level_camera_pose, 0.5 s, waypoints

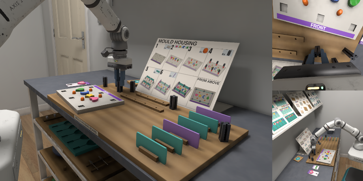R -72 243 931, 0 100 0, -81 0 59, 19. Camera 305, 1 29 96, 100 -2 0
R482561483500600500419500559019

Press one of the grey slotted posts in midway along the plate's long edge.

R480552481500600500423500564000
